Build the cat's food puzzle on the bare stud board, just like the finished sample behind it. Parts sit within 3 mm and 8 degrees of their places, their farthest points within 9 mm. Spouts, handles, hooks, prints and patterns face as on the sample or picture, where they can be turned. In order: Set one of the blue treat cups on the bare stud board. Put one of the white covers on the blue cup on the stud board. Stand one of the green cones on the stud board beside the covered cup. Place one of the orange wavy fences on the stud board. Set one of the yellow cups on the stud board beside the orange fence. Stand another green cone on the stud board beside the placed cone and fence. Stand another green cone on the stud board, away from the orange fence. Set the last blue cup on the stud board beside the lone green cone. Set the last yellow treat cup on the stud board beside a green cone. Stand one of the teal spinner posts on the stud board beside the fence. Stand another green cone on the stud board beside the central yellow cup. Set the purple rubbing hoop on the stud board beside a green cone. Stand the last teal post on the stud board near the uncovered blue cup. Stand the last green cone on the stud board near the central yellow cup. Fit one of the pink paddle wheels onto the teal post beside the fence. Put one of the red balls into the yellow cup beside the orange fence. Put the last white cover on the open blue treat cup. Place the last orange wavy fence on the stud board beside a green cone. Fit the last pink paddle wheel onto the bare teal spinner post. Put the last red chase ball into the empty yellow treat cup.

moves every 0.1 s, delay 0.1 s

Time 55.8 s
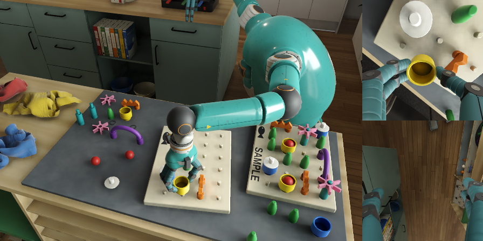C540 R513649643500600500473500404126t500425646i512574647m488574647e567620685 L496677393498600499590502544037t500527645i512473646m488473646e568625418

hold
hold
L501502501499500501500
L502504501
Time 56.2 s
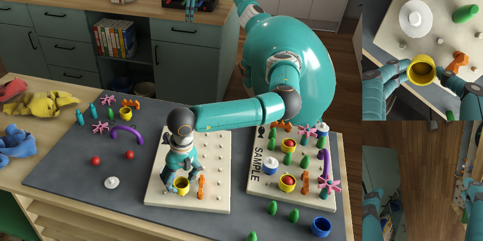C540 R513649643500600499473500404126t500425646i512574647m488574647e567620685 L496677393498600499590502544037t500527645i512473646m488473646e568625418

L502505500499500501500
L501507500
L500509500
L500511500
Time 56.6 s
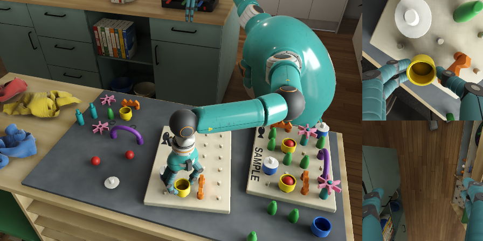C540 R513649643500600499473500404126t500425646i512574647m488574647e567620685 L496680394497600498590504544037t500527645i512473646m488473646e570626417

L500514500
L500518499
L500515499
L500512499
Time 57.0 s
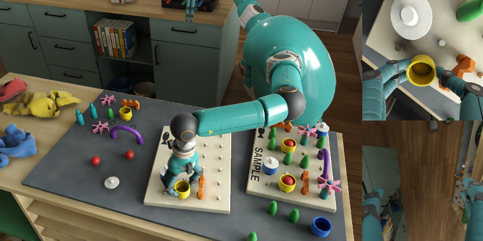C540 R514649643500600499473499404126t500425646i512574647m488574647e567620685 L497683394496600498590505544037t500527644i512473646m488472646e571626417

hold
hold
L500505499t500485496i500512497m500512498
L500499499t500500501i500501500m500501500
L500498499t500502500i500499500m500499500
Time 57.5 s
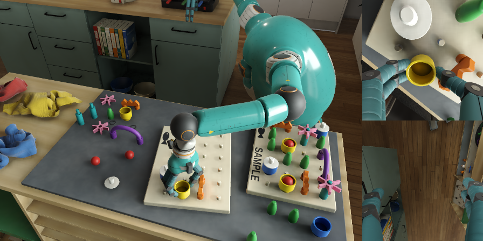C540 R513650643500600499473500404126t500425646i512574647m488574647e567620685 L497682394496600498590504544039t500528645i512472646m488472646e570626417

Lt500502500i500498500m500498500
Lt500502499i500497500m500497500
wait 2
Lt500501500i500498500
L499499500t500502501
L499493500t500502501m500499500
